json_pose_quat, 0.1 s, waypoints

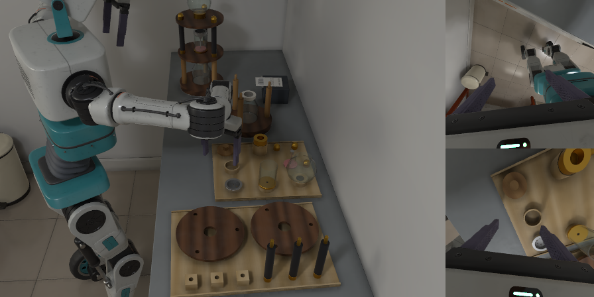R 425 -262 71, 0 0 -100, 51 -86 0, 104. L 284 250 345, -26 0 -97, 0 -100 0, 128. Base. Camera -163 -1182 984, 42 65 -63, 84 -54 0
{"right": {"position": [0.425, -0.262, 0.071], "rotation": [0.001, -0.965, -0.263, 0.001], "gripper": 0.104}, "left": {"position": [0.284, 0.250, 0.345], "rotation": [0.001, 0.991, 0.002, -0.132], "gripper": 0.128}, "base": [0.000, 0.000, 0.000]}

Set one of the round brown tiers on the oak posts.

{"left": {"position": [0.283, 0.250, 0.345], "rotation": [0.000, 0.992, 0.001, -0.127]}, "base": [0.000, 0.000, -0.007]}
